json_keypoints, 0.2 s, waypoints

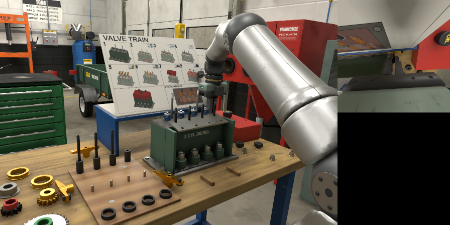R 645 -313 113, 0 0 -100, 0 -100 0, 7. Base. Camera -55 367 366, 80 -54 -26, -55 -83 4
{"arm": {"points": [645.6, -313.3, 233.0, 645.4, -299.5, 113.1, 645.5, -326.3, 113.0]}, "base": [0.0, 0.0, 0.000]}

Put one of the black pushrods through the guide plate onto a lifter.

{"arm": {"points": [631.0, -329.6, 232.9, 630.6, -319.3, 113.0, 630.7, -339.3, 112.9]}, "base": [0.0, -0.1, 0.000]}
